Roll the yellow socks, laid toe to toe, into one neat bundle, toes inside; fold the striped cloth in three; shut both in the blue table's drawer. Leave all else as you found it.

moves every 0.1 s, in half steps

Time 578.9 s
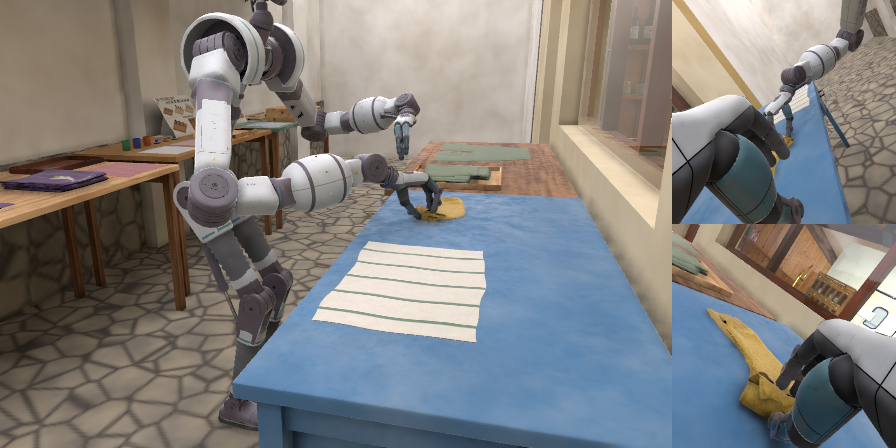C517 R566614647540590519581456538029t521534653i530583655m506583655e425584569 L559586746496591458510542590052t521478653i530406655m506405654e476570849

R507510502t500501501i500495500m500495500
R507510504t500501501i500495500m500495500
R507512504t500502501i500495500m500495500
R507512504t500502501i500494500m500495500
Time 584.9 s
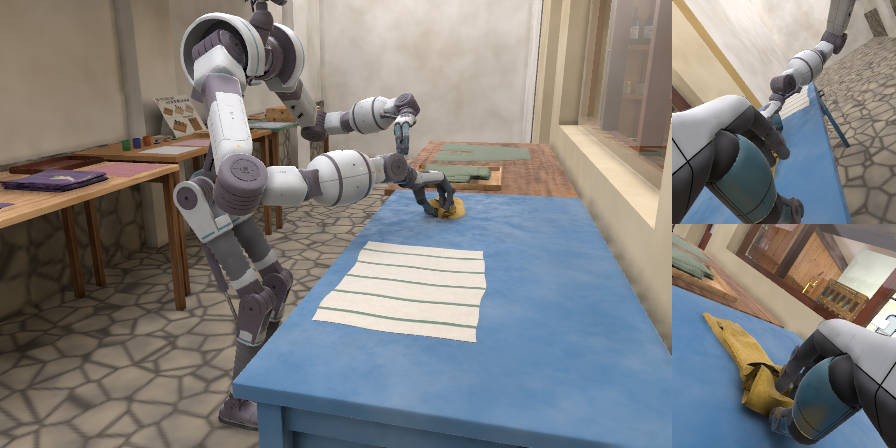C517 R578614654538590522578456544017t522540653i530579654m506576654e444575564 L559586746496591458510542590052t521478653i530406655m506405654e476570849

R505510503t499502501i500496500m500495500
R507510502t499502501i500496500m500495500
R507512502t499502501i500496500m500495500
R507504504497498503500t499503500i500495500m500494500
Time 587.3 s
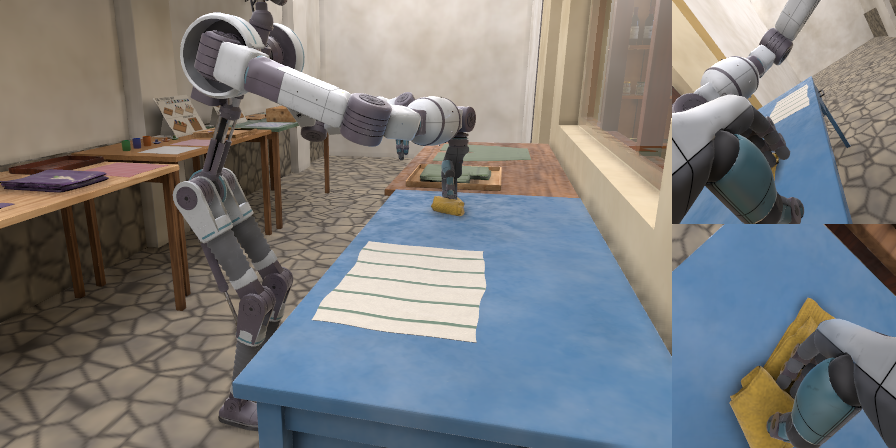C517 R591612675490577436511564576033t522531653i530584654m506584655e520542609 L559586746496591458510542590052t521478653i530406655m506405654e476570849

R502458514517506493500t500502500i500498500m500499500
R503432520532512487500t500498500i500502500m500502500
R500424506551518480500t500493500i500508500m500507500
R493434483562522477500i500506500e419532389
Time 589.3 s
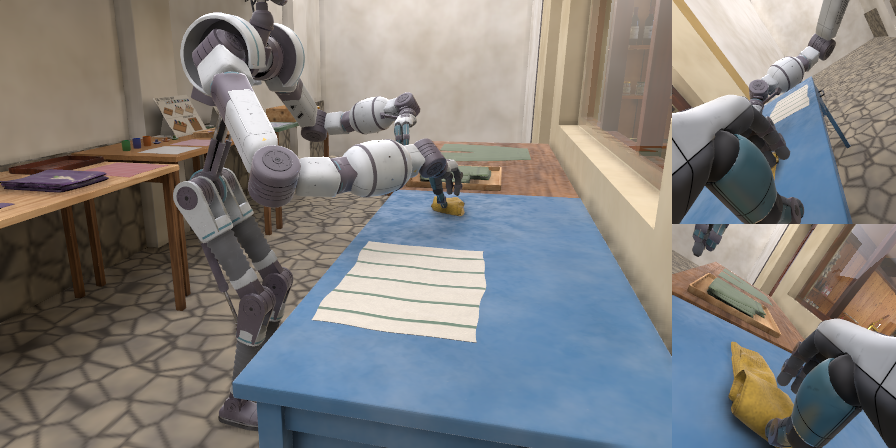C517 R586607663525590536551456574044t521526653i530590654m506590654e462572569 L559586746496591458510542590052t521478653i530406655m506405654e476570849

R499544496500504500500t500506500i500496500m500495500
R502532501500504500500i500496500
R503516503t500504500i500496500m500495500
R503512505t500502500i500496500m500495500
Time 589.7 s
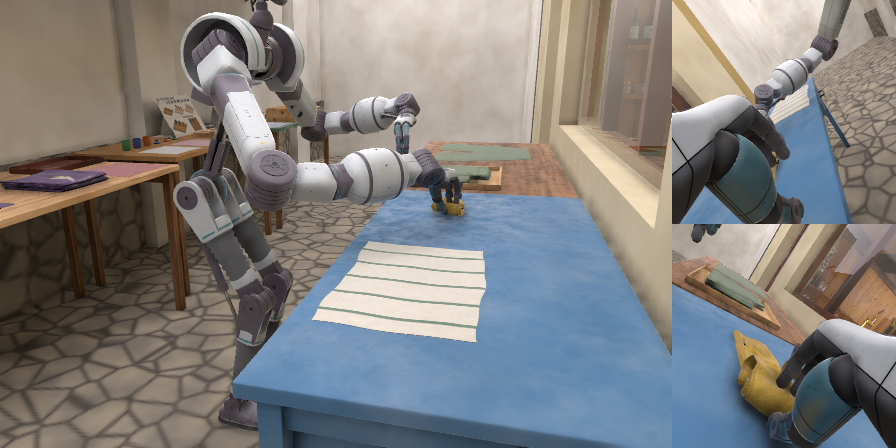C517 R586613662526590535554456572032t522533653i530586654m506586654e461574570 L559586746496591458510542590052t521478653i530406655m506405654e476570849

R503512505t500502500i500496500m500495500
R503512505t500501501i500496500m500495500
R503512505t500500501i500496500m500495500
R504512507t500500501i500496500m500495500
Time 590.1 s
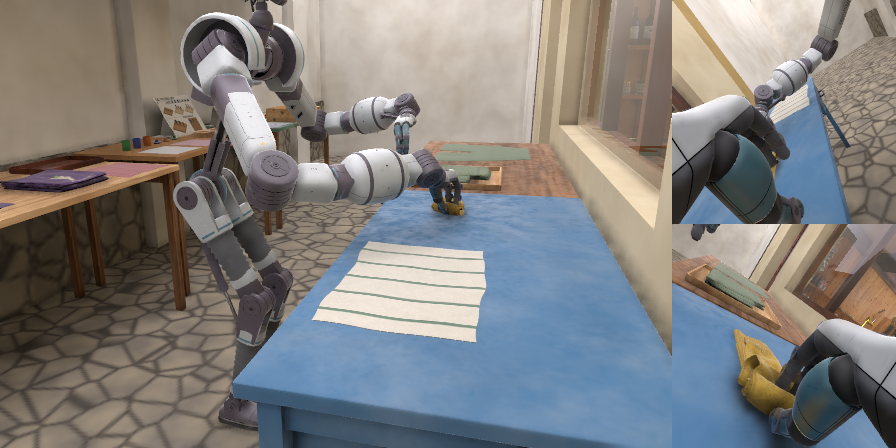C517 R587614663526590535554457572020t522539652i530581654m506579655e461574571 L559586746496591458510542590052t521478653i530406655m506405654e476570849

R504514507t500501501i500495500m500495500
R504514507t500501501i500495500m500495500
R503514505t500501501i500495500m500494500
R504514507t500501501i500494500m500494500
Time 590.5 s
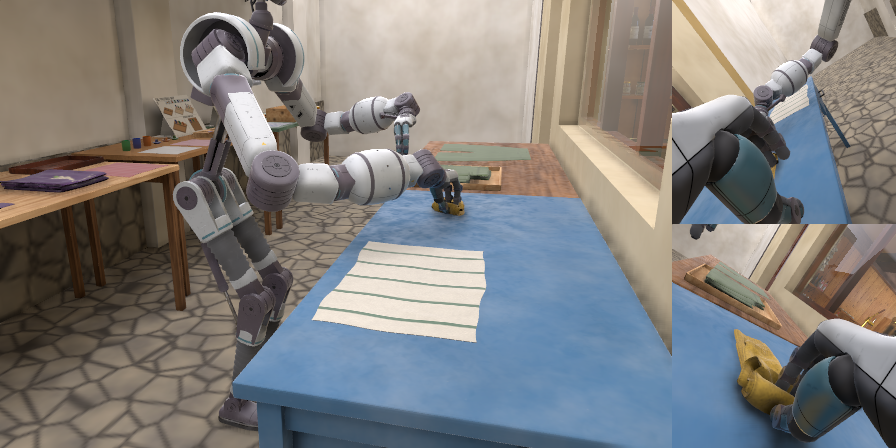C517 R587615663526590535554456572012t522543653i530576655m506574655e462575572 L559586746496591458510542590052t521478653i530406655m506405654e476570849

R504516507t499502500i500494499m500493499
R505504509493496504500t499497500i500492499m500492498
R506484513478490510500t500499500i500497499m500497498e550460493
R510462520464484514500t501505499i500494498m501496498
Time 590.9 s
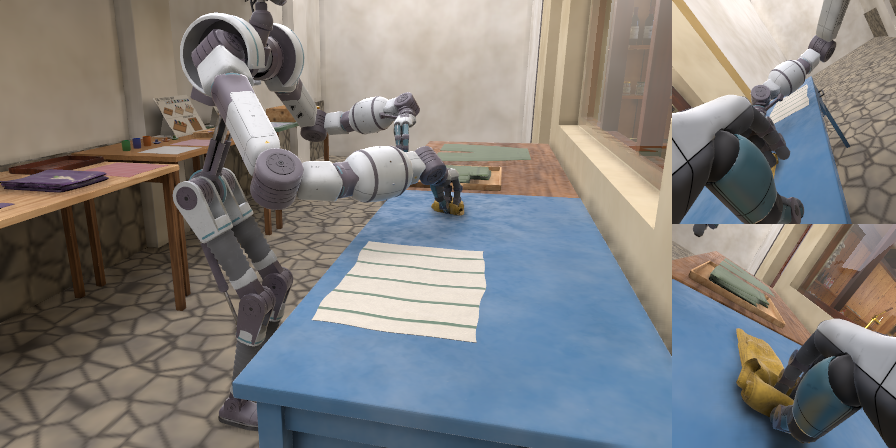C517 R587614665523593530553462576010t521540653i530572655m505569655e466572572 L559586746496591458510542590052t521478653i530406655m506405654e476570849

R509444527457480518500t501513497i500492497m501496498
R508442537453480519500t501516496i499491497m500495498
R509448547453480519500
R512462559453480519500
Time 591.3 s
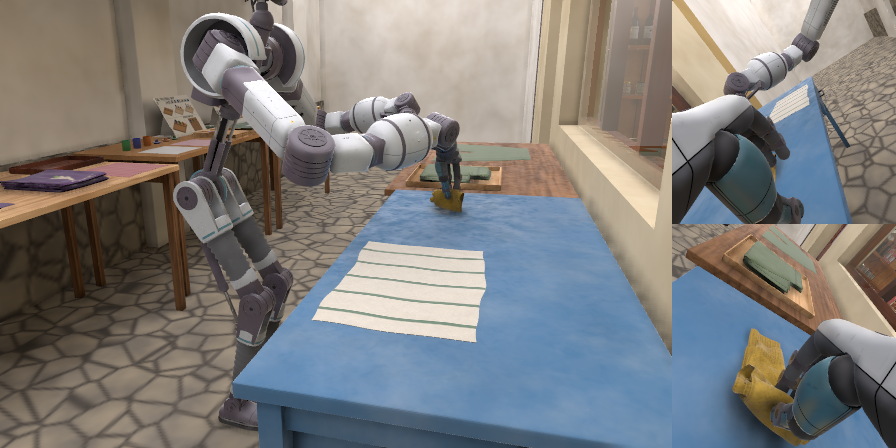C517 R589604670509600502544494590006t522543653i529570654m505569654e487558575 L559586746496591458510542590052t521478653i530406655m506405654e476570849

R514480567453480519500i500491497m501494498
R512498569451480519500t501515496
R510516568451480519500i500491497
R511530563453482519500i500491497e594456612
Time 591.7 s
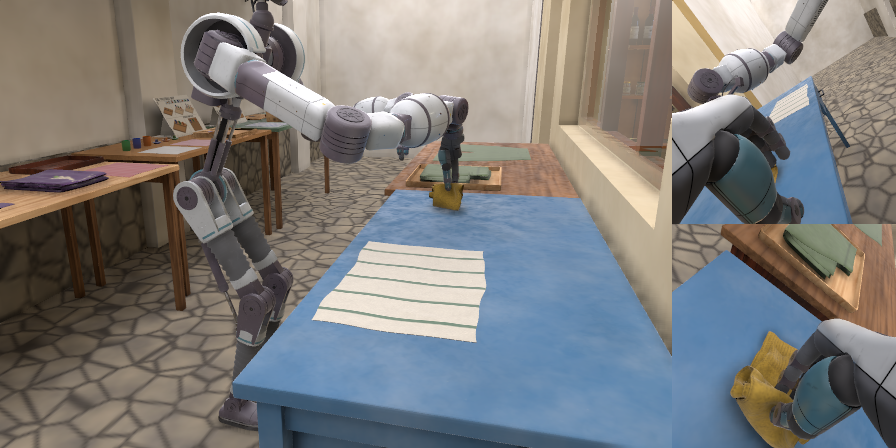C517 R591603681498595470529529591006t522542654i529570654m506568655e509548593 L559586746495591458510542590052t521478653i530406655m506405654e476570849

R509542558453482519500t501516495m500494498
R509548547455480518500i500491497
R506552538459482517500
R504540524468486513500t500514496i500493498m500497498
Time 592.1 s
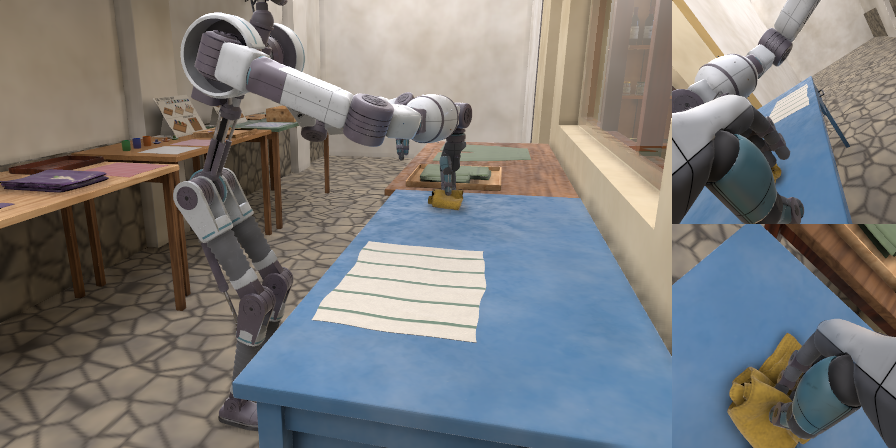C517 R592612690493581442512559580005t523542654i530569654m506567655e523543617 L559586746496591458510542590052t521478653i530406655m506405654e476570849

R500516508t499503498i500502500m500506500
R498498494t499492499i500513500m500515500
R496494486t499488500i500516500m500515500
R499494488t499487500i500515500m500515500
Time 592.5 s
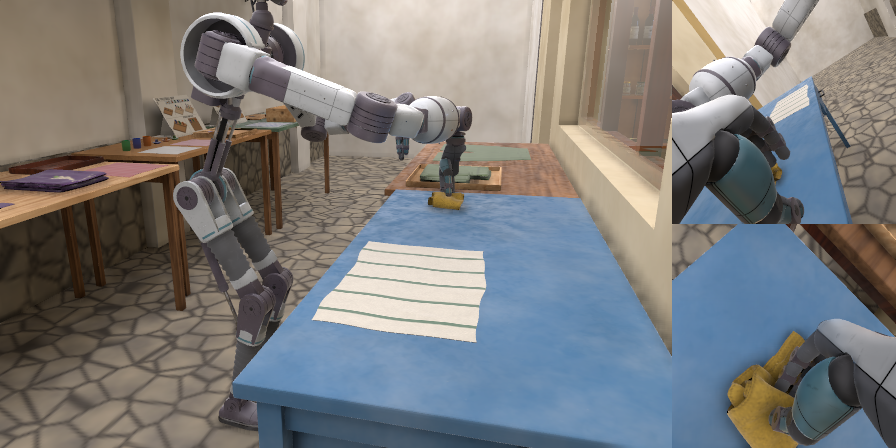C517 R592612690493576436509565576023t522536653i530580654m506578654e525542621 L559586746496591458510542590052t521478653i530406655m506405654e476570849

R500496492500500500500i500511500m500512500
R501480502508500498500t500501500i500504500m500506500
R501450518520500497500t501500500i500505501m500506501
R502430516540502495500t500496500i500507501m500507501e481496445
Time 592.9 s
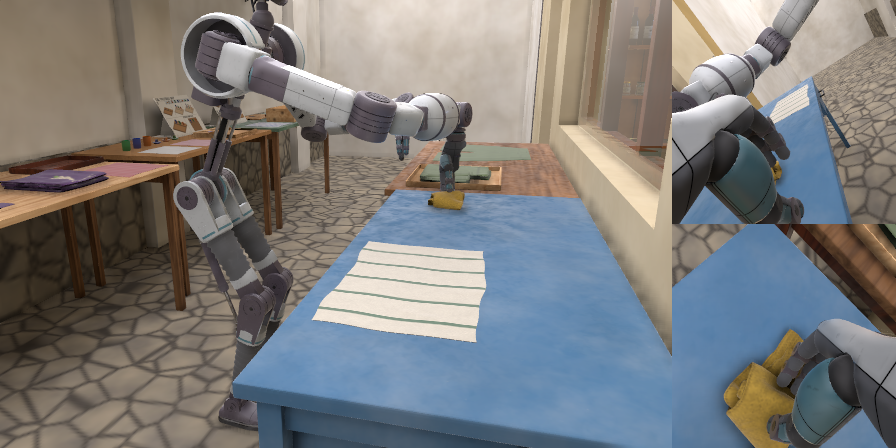C517 R592608690494580440509560580038t521531653i530589654m506589654e524541618 L559586746496591458510542590052t521478653i530406655m506405654e476570849

R500426500558502493500t500495500i500503500m500503500
R497438472568502492500i500499500m500499500
R494448454574502491500
R495470441575502492500
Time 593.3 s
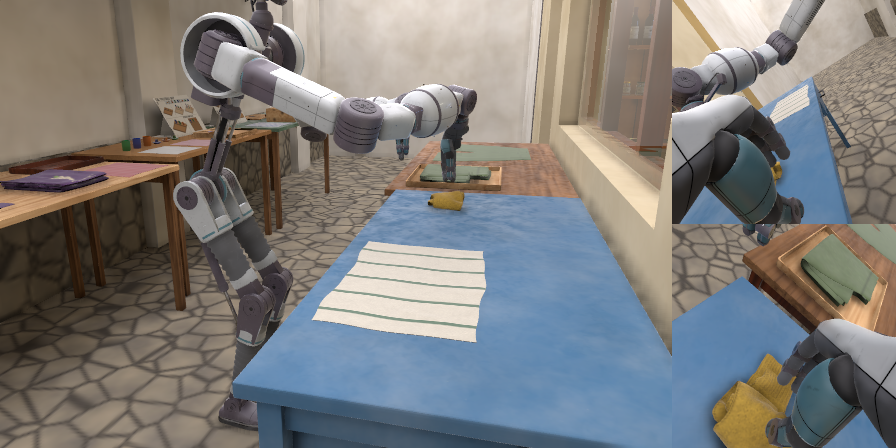C517 R592595690499598480512520597044t521526653i530591655m506591654e513547599 L559586746496591458510542590052t521478653i530406655m506405654e476570849

R493502436575502492500
R495534441575502492500
R496556453574504491500
R499552471558504493500e423588498
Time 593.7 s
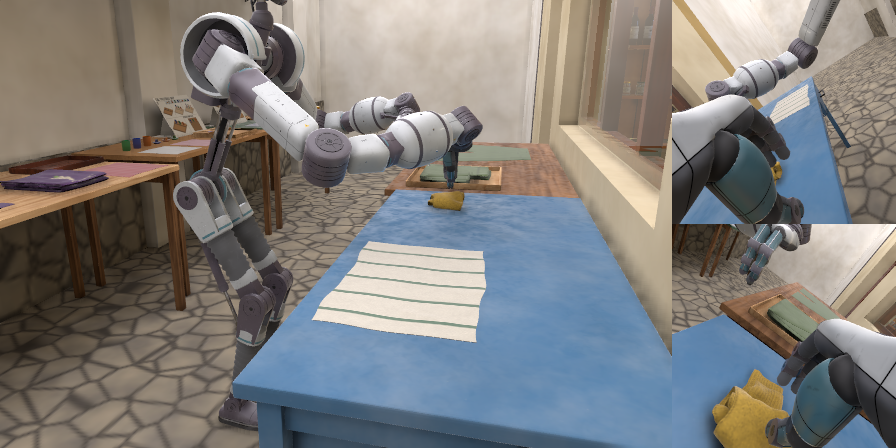C517 R591598681504595530513469594044t521526653i530590655m506590654e492566588 L559586746496591458510542590052t521478653i530406655m506405654e476570849

R498534486532502496500
hold
hold
hold
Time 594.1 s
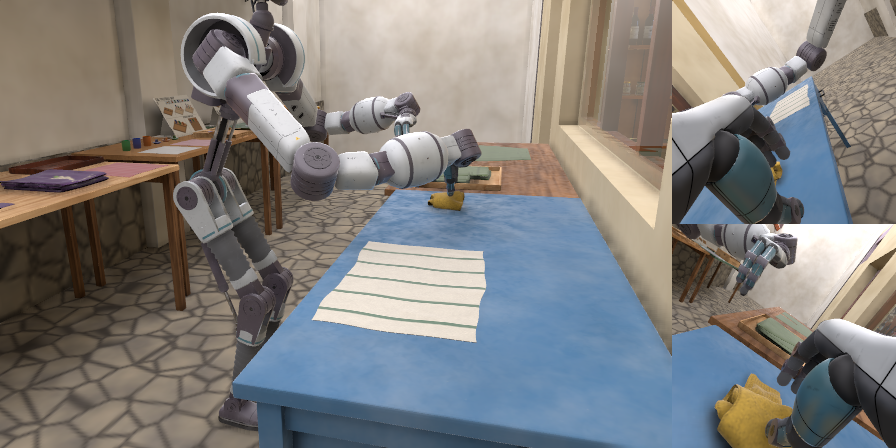C517 R591601680506590544513456589044t521526653i530590655m506590654e487572588 L559586746496591458510542590052t521478653i530406655m506405654e476570849

hold
hold
hold
hold
hold
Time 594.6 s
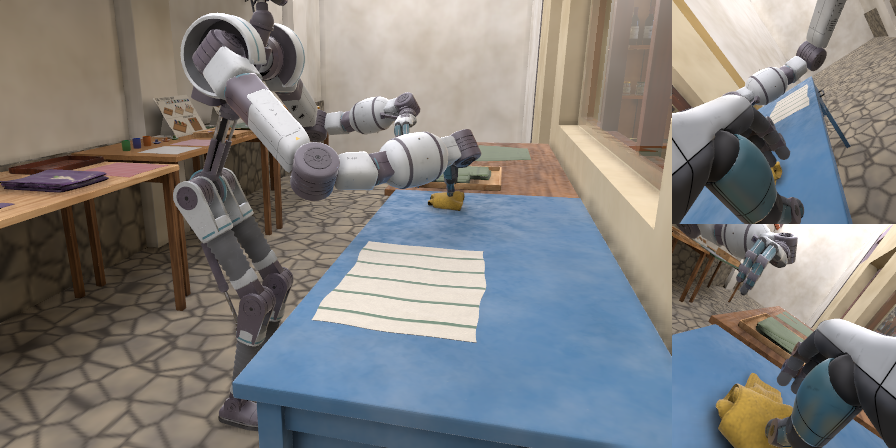C517 R591602680506590543513456589044t521526653i530590655m506590654e487572588 L559586746496591458510542590052t521478653i530406655m506405654e476570849

R498516484500504500500
R494532469500508500500
R493546465500510500500
R496544476500508500500t500502500i500498500m500498500
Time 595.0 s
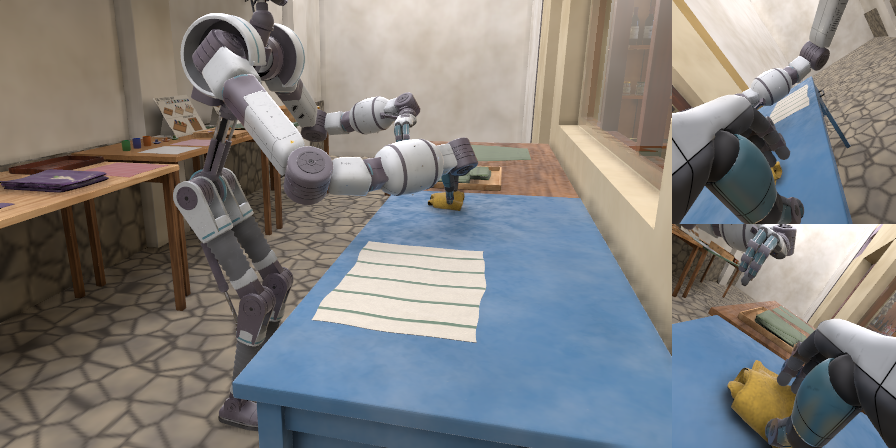C517 R590608674509590543518456588044t521526653i530590655m506590654e483575586 L559586746496591458510542590052t521478653i530406655m506405654e476570849

R497542490500508500500t500505500i500494500m500495500
R500538500500506500500m500495500
R501524504t500504500i500494500m500495500
R501512504t500503500i500494500m500495500
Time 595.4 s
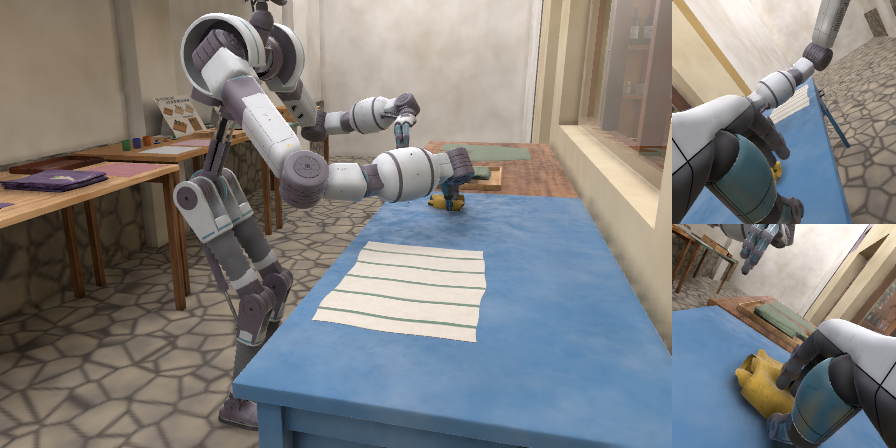C517 R590613674510590543521456587031t522533653i530583655m506584654e480577587 L559586746496591458510542590052t521478653i530406655m506405654e476570849

R500512506t500502500i500494500m500495500
R500512508t500502501i500494500m500495500
R500510508500500500500t500502501i500494500m500495500
R500510508t500501501i500493500m500495500
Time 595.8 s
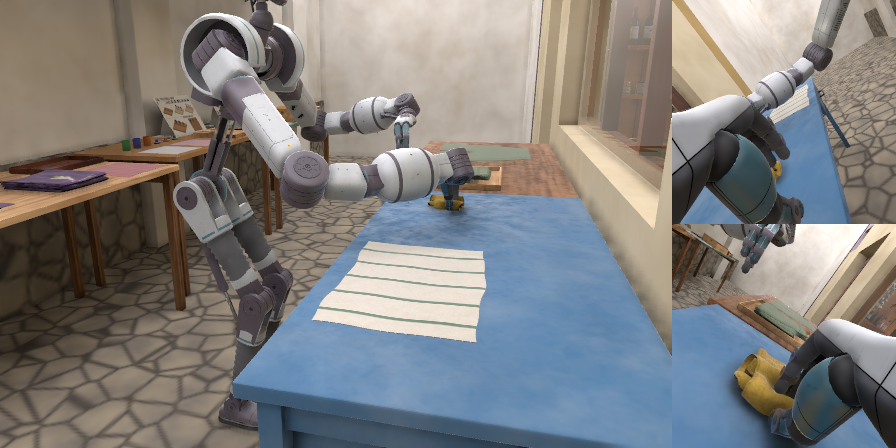C517 R590614674510590542521457588020t522537653i530577655m506578655e480577587 L559586746496591458510542590052t521478653i530406655m506405654e476570849

R500512508t500503500i500493499m500495500
R503512510t500503500i500492499m500495500
R503514510t499503500i500493499m500495500
R501512510t499502501i500493500m500494500
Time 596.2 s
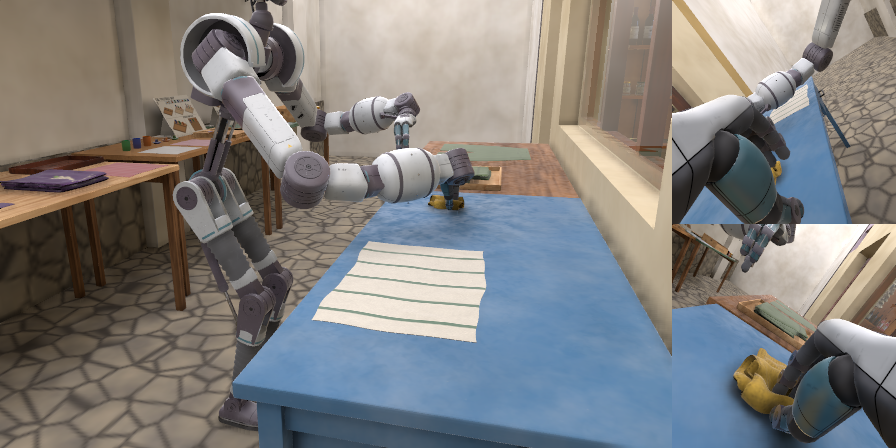C517 R591614675510590542521456588009t522542653i530571656m506572655e481578588 L559586746496591458510542590052t521478653i530406655m506405654e476570849

R500514508t500503500i500498499m500494499
R500512508498500501500t500498500m500494499
R502494514484498502500m500493499
R503472520471496506500t500502500i499496499m500498499e543446484
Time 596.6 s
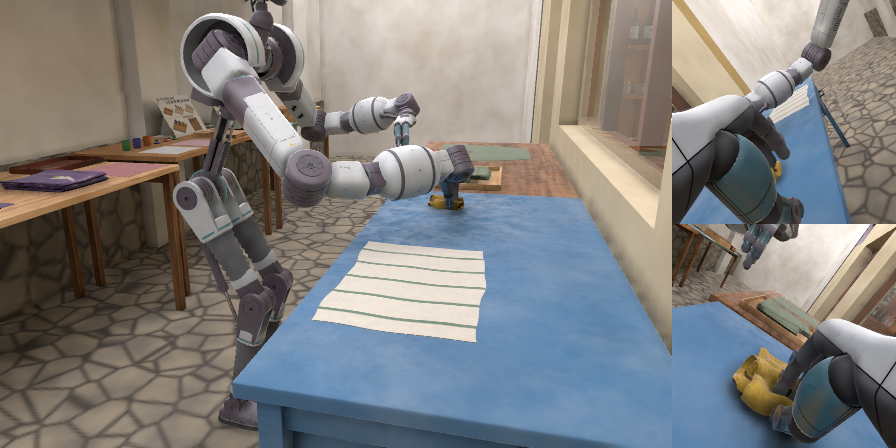C517 R591614676509592539521460589009t521540653i530571655m505568655e482577588 L559586746496591458510542590052t521478653i530406655m506405654e476570849

R505450528458496507500t501509498i499493498m500498498
R505440534453496509500t501515496i499491497m501498498
R505444548451496509500t501515496i500490497m501496498
R507454558451496509500
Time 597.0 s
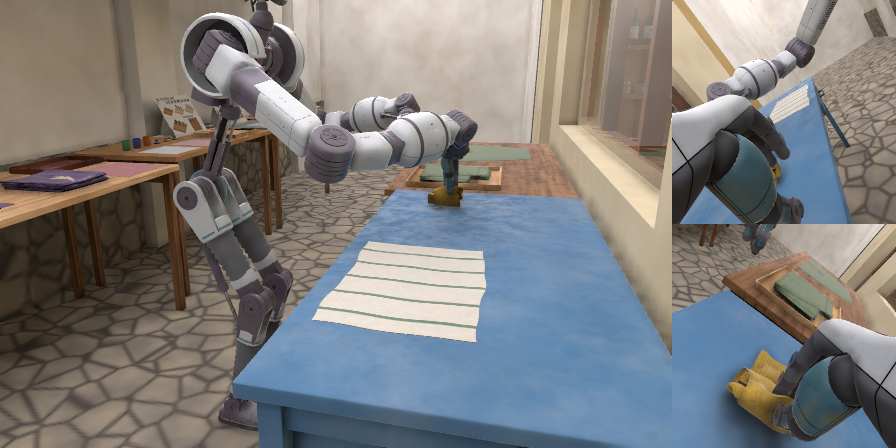C517 R591603683503600505519494598004t521543653i530567654m506568654e496561588 L559586746496591458510542590052t521478653i530406655m506405654e476570849

R508472568451494509500
R509488572451494509500t501515496m500495498
R507510573451496509500i499491497
R508524568450496507500
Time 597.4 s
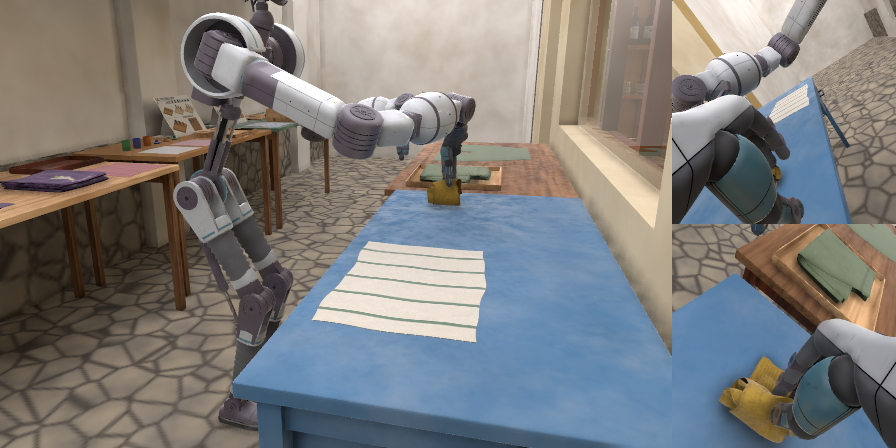C517 R593603695497596471515529594004t521543653i530567655m506567654e515549603 L559586746496591458510542590052t521478653i530406655m506405654e476570849

R506538562450496507500t501516495i499490496m500495498e568458616
R505546557451494509500e559464621
R504550547455494508500m500495498e544476617
R503548534462496506500t502516495i500491497e530488604
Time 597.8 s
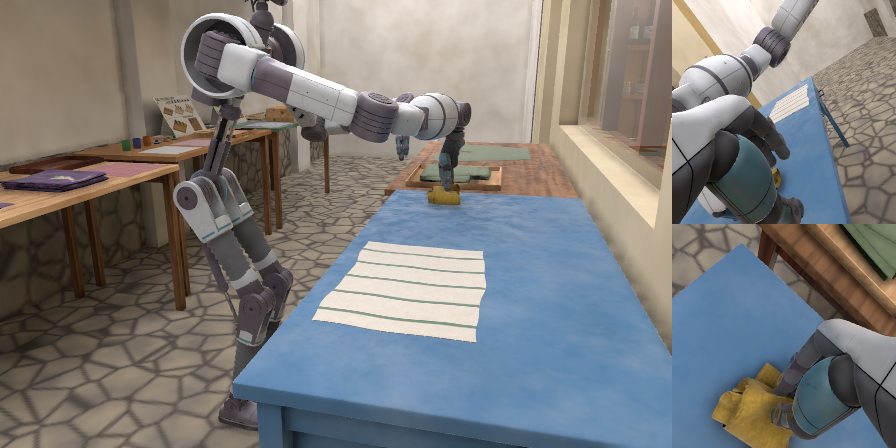C517 R594611704493581441509559580003t521542654i529566654m505566654e527542627 L559586746495591458510542590052t521478653i530406655m506405654e476570849

R502526514476498502500t501509497i501498499m500501500
R498506499t501497499i501510500m500512500
R497496488t500488500i500518501m500518501
R499492488t500486500i500518500m500517500
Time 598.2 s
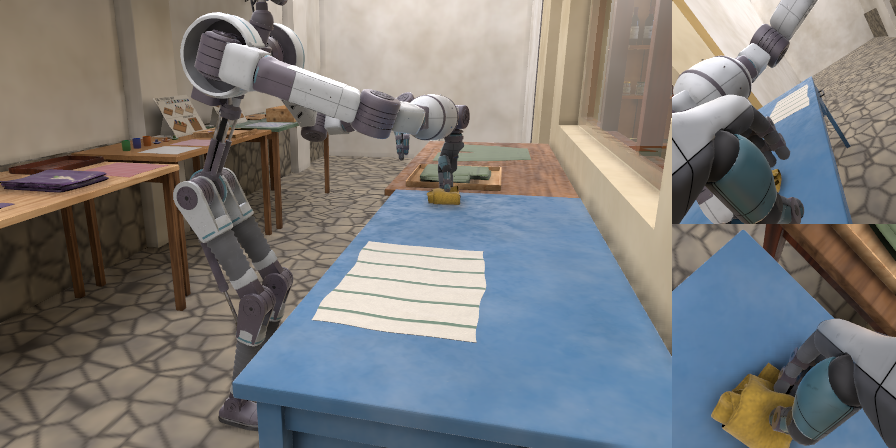C517 R594612704493576435509565575024t521536653i530580655m505581655e528541635 L559586746496591458510542590052t521478653i530406655m506405654e476570849

R499494490t500489500i500511500m500509500
R501488496504500499500t500502500i500498500m500498500
R502462508514500498500t500502500i500499500m500498500
R503434518529500499500t500498500i500503500m500503500
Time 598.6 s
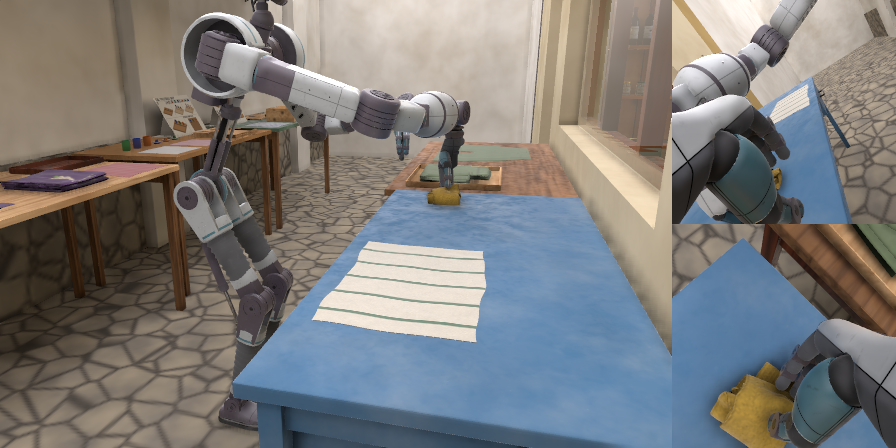C517 R594607705494580440509560579031t522532653i530584655m505583654e528540631 L559586746496591458510542590052t521478653i530406655m506405654e476570849

R500422508548500495500t500493500i500507500m500507500
R498430484564500493500
R496444455573500493500e431554367
R494458439575500492500t500499500e417566375
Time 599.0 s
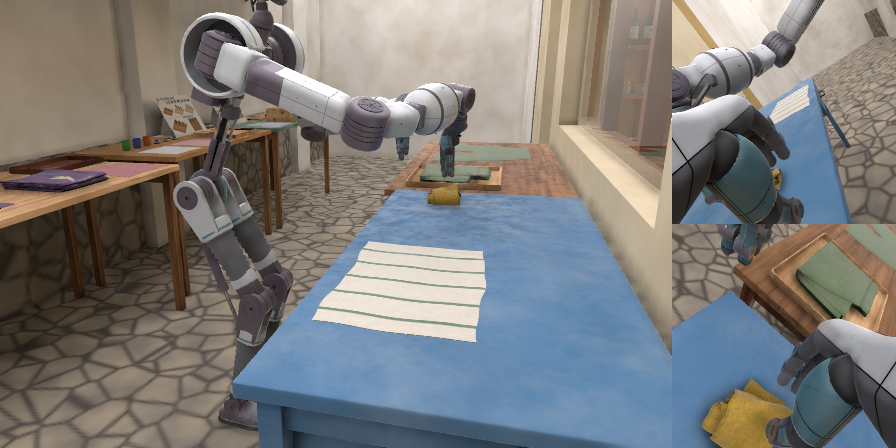C517 R594594703498598480510520597044t521526653i530590655m505590654e520545612 L559586746496591458510542590052t521478653i530406655m506405654e476570849

R494488431575500492500e401586392
R492518432575500492500
R493548444575500494500
R495558460569500494500
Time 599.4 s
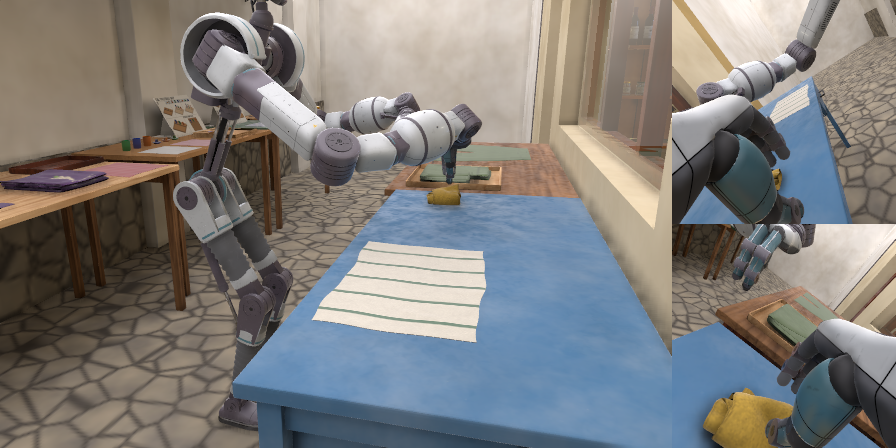C517 R593597693503595530510469595044t521526653i530590655m505590654e500564595 L559586746496591458510542590052t521478653i530406655m506405654e476570849

R498546478545502496500
hold
R501504502504500499500
hold
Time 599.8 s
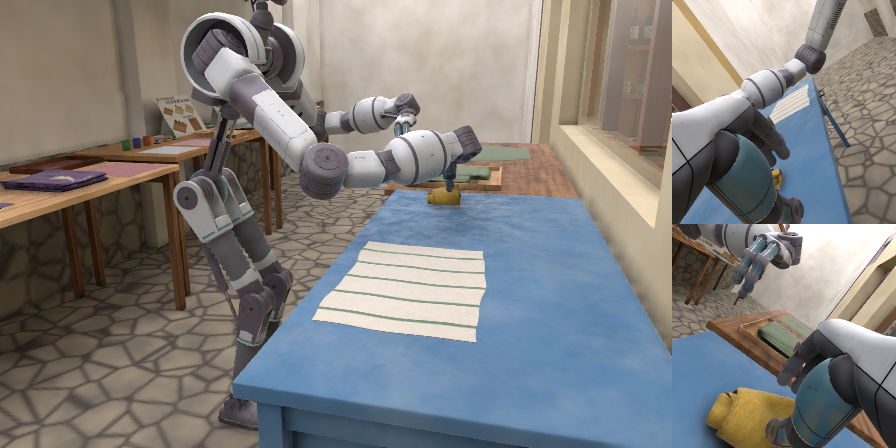C517 R593601692505590543510457590044t521526653i530590655m505590654e492574596 L559586746496591458510542590052t521478653i530406655m506405654e476570849

R500504500
hold
hold
R492518492
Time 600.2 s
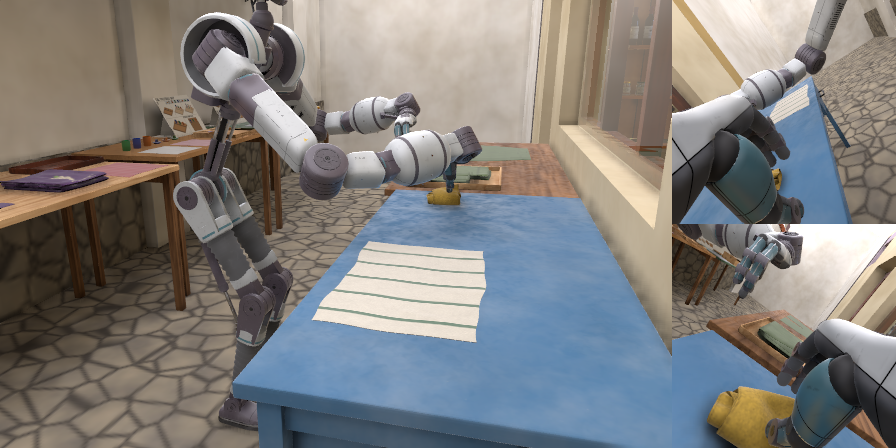C517 R593601692505590543510457590044t521526653i530590655m505590654e492574596 L559586746496591458510542590052t521478653i530406655m506405654e476570849

R486536485
R483550484
R489548489t500502500i500497500m500498500
R495544495t500505500i500494500m500495500e490512501
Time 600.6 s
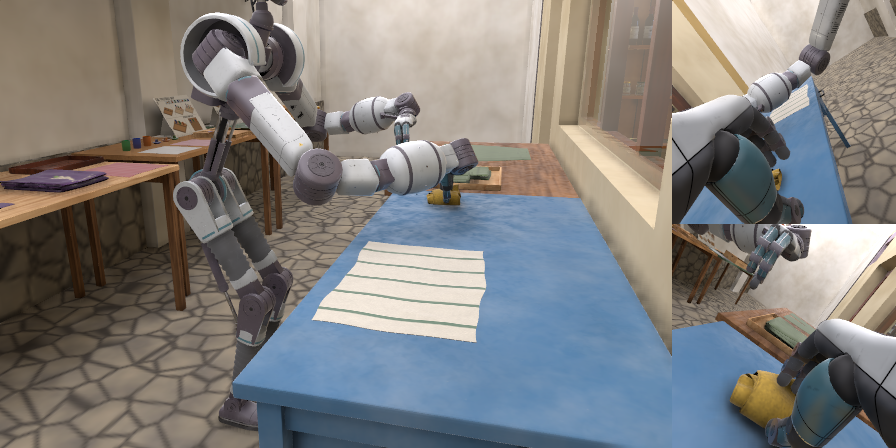C517 R590610689505590543510456589042t521527653i530588655m505589654e488577596 L559586746496591458510542590052t521478653i530406655m506405654e476570849

R497536503i500493500e495508503
R500522506t500504500i500493499m500495500
R500512506t500503500i500493499m500495500
R500512506i500494500m500495500
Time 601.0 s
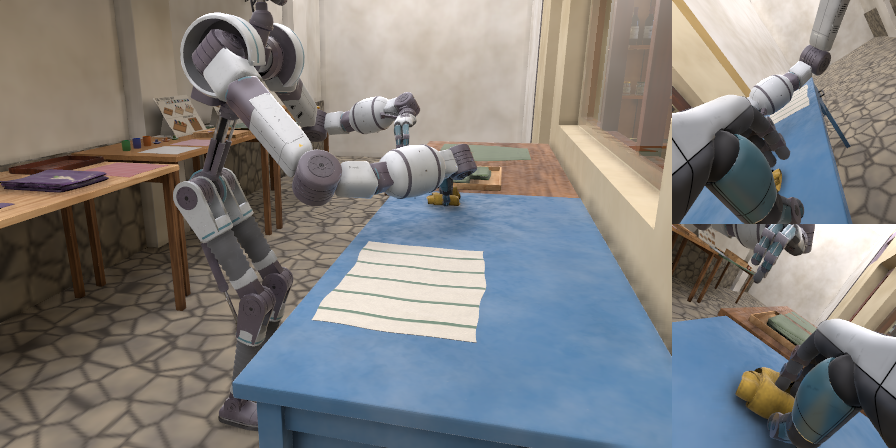C517 R590613690505590543510457590028t521533653i530581655m505583655e488578596 L559586746496591458510542590052t521478653i530406655m506405654e476570849

R500512506t500502501m500495500
R500512508t500502501i500494500m500495500
R500512508t500502501i500493500m500494500
R500514508t500503500i500493499m500494499
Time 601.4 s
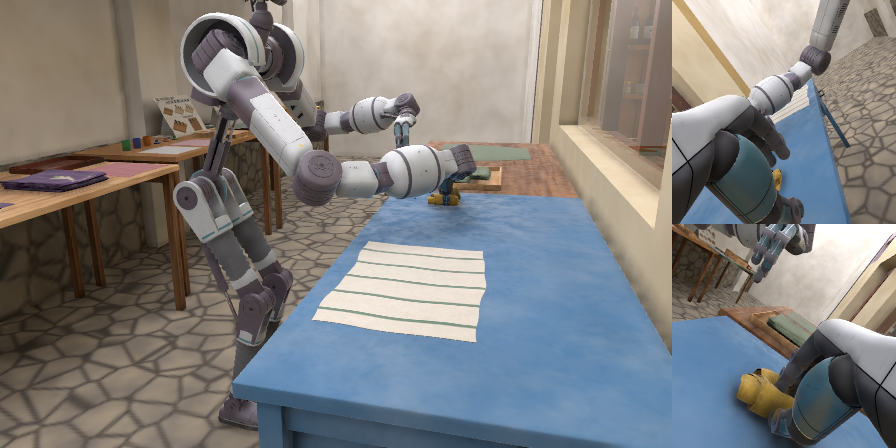C517 R590614691505590543510457590019t522537653i530576656m505577655e488579597 L559586746496591458510542590052t521478653i530406655m506405654e476570849

R500514506t500504500i500492499m500494499
R500516508i500496499m500494499
R500516508t500499500m501494500
R500518508t500503499i500494498m501498499
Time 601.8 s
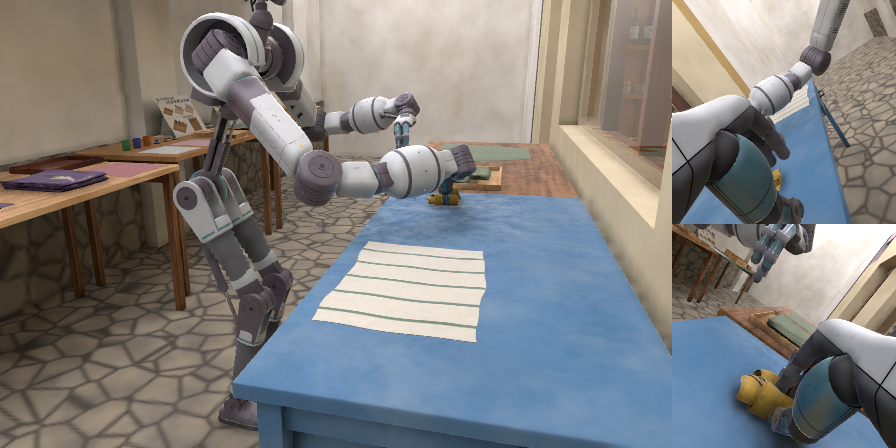C517 R590614691505590543510456589015t522538653i530574655m506574656e488579597 L559586746496591458510542590052t521478653i530406655m506405654e476570849

R500516508498500501500t500508498i500491497m501497498
R501498512486500504500t501514496i499488496m500495497
R503474518470500504500t501514496i499488496
R505452526458500505500
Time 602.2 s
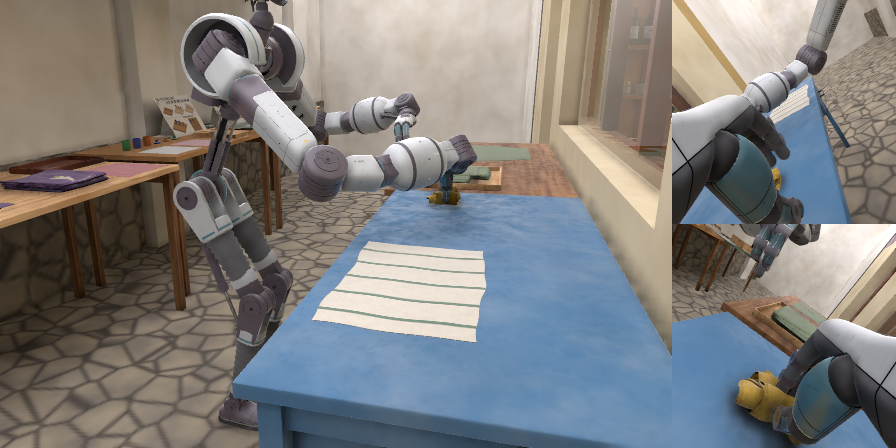C517 R590612693504594535510465593010t521541652i530571654m506573654e491575597 L559586746496591458510542590052t521478653i530406655m506405654e476570849

R507442533452500505500
R508444545450500505500e587410524
R511454555450500505500e590412544
R513472565450500507500e589420569
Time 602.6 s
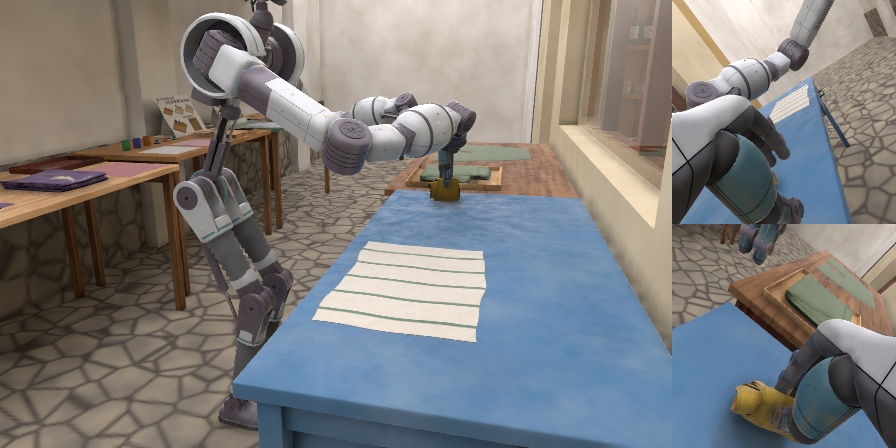C517 R592602701500600497511503599009t520541652i530570654m506572654e508559601 L559586746496591458510542590052t521478653i530406655m506405654e476570849

R514490569450500507500
R513508571450500505500t502512497
R512524567450500505500
R510540560452500505500i500491497
